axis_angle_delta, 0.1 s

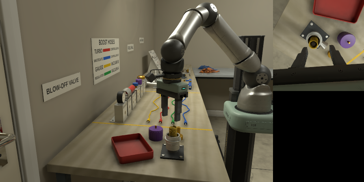R 407 -380 138, 0 0 -100, -71 -71 0, 54. Base. Camera 1145 -349 400, -95 -20 -23, -20 98 -1

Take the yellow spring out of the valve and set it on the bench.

position: 1.2 0.9 -1.1; rotation: 0.55 -0.79 -0.26 0.2
base: 0.0 0.0 0.0
